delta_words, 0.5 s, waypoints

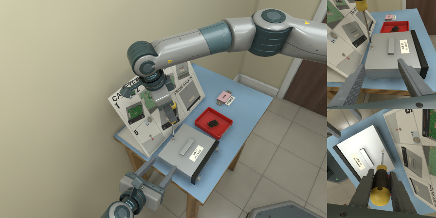R -17 594 473, 22 97 8, -32 0 95, 33. L -51 715 343, 42 47 78, 88 0 -48, 70. Base. Camera 815, -5 77 64, 100 7 0

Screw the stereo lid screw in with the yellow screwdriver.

R right 6 up 2 near 2 ccw 77 close 32 L away 1 tipaway 0 B500500500
